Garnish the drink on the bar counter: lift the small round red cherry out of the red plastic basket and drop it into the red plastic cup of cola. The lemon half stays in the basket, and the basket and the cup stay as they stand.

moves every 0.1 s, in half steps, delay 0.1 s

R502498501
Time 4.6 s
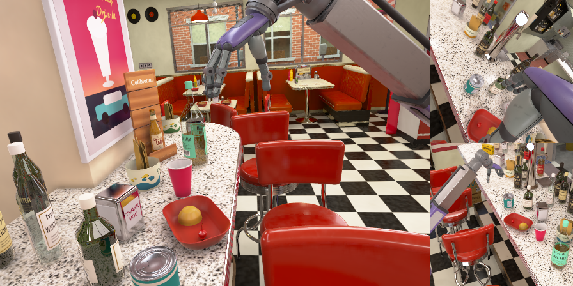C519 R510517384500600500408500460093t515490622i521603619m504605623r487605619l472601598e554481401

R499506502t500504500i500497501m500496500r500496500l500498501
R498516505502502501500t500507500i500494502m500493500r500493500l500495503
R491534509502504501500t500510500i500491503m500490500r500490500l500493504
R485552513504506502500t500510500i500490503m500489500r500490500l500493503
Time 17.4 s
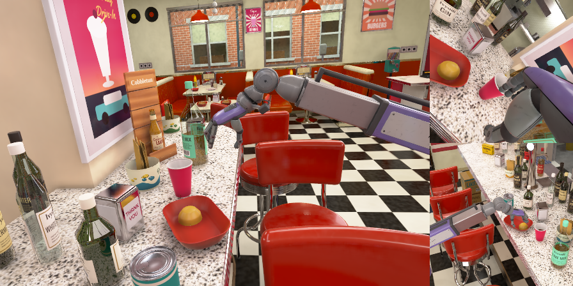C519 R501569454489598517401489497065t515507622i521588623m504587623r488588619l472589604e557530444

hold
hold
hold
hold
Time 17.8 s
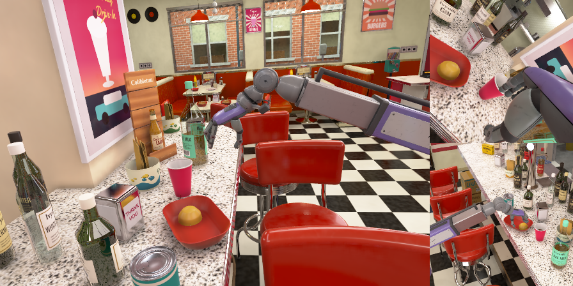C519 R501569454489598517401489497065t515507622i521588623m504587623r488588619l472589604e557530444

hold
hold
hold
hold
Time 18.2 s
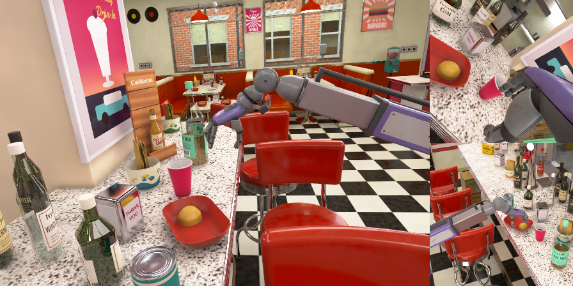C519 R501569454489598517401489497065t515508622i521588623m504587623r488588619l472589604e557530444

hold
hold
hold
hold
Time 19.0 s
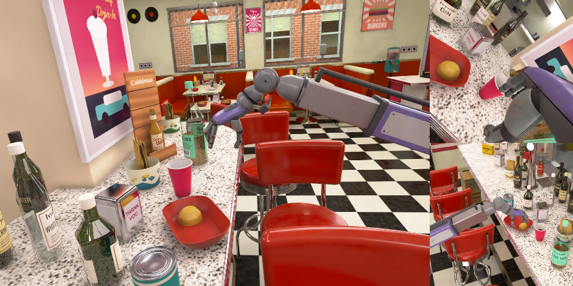C519 R501569454489598517401489497065t515507622i521588623m504587623r488588619l472589604e557530444

done
